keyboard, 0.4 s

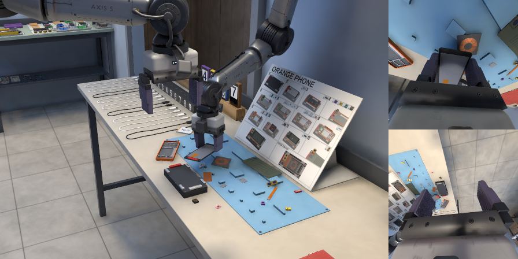R -46 283 777, 0 100 0, -89 0 -45, 94. L 47 581 1188, 6 100 -5, 82 -7 -57, 59. Base. Camera 645, 0 41 91, 100 0 0

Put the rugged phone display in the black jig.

L> a15 s39 i1 e29 j1 x3
